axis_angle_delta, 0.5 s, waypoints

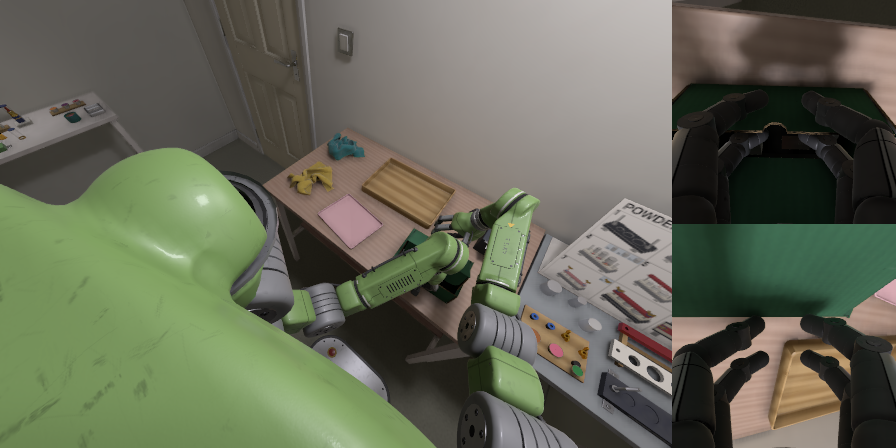R 626 37 104, 4 36 -93, -23 91 34, 30, tips 18 -23 147, 18 22 146, -18 23 147, -18 -23 147. L 464 20 69, 21 1 -98, -5 100 0, 28, tips 18 22 147, 18 -21 147, -18 -22 147, -18 22 147. Base. Camera 88 47 761, 42 37 -83, 66 -75 0

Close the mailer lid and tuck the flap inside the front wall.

right position: -5.1 -3.0 4.0; rotation: -0.09 0.63 -0.77 10.1; gripper: 3.0; thumb: 0.0 0.1 0.0; index: 0.0 0.1 0.0; middle: 0.0 0.0 0.0; ring: 0.0 0.1 0.0
left position: 0.0 0.0 -0.2; rotation: -0.05 0.23 0.97 0.3; gripper: 2.8; thumb: 0.0 -0.1 0.0; index: 0.0 0.0 0.0; middle: 0.0 0.1 -0.1; ring: 0.0 0.0 -0.1
base: 0.0 0.0 0.0
